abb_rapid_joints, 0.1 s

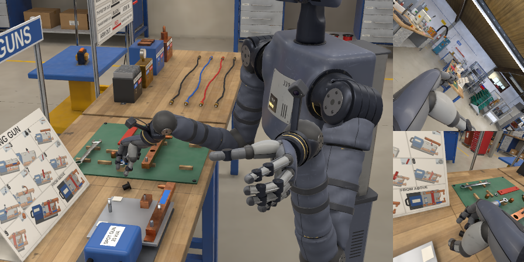R joints 0 16 -5 121 -18 -92 86, 488 -324 94, 41 12 -90, 28 -96 0, 22, tips 15 21 124, 15 73 125, 6 44 75, -10 40 66, -21 39 60. L joints 20 21 31 141 -6 -74 94, 462 489 501, 100 7 4, 8 -99 -11, 96, tips 15 12 123, 21 -106 124, 4 -106 125, -13 -107 122, -28 -104 102. Torso joints 775. Base. Camera 737 1124 872, -30 -86 -41, -95 33 -1
T_ROB_R: MoveAbsJ [0.4,15.8,-5.3,121.1,-18.3,-91.8,86.4], vmax, fine, tool0;
T_ROB_R: g_MoveTo 21.8;
T_ROB_R: Set_thumb [14.7,21.4,124.2];
T_ROB_R: Set_index [15.1,72.5,125.4];
T_ROB_R: Set_middle [5.8,43.9,74.6];
T_ROB_R: Set_ring [-9.7,40.2,66.2];
T_ROB_R: Set_little [-21.2,39.1,59.6];
T_ROB_L: MoveAbsJ [20.4,21.1,30.6,140.6,-6.0,-74.3,93.9], vmax, fine, tool0;
T_ROB_L: g_MoveTo 96.0;
T_ROB_L: Set_thumb [15.0,12.0,123.1];
T_ROB_L: Set_index [21.1,-105.6,124.2];
T_ROB_L: Set_middle [4.0,-106.2,125.3];
T_ROB_L: Set_ring [-12.6,-106.9,121.5];
T_ROB_L: Set_little [-28.2,-104.4,102.2];
Set_torso [774.6];
Set_base [0.0,0.0,0.0];

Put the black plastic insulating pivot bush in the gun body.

T_ROB_R: MoveAbsJ [0.8,14.8,-4.2,117.4,-21.8,-95.8,89.1], vmax, fine, tool0;
T_ROB_R: g_MoveTo 21.5;
T_ROB_R: Set_thumb [14.7,21.2,123.9];
T_ROB_R: Set_index [14.8,72.6,125.3];
T_ROB_R: Set_middle [6.2,44.0,74.2];
T_ROB_R: Set_ring [-9.8,40.2,66.0];
T_ROB_R: Set_little [-21.0,39.2,59.6];
T_ROB_L: MoveAbsJ [20.5,21.1,30.5,140.6,-6.0,-74.4,93.9], vmax, fine, tool0;
Set_base [0.1,0.0,0.0];
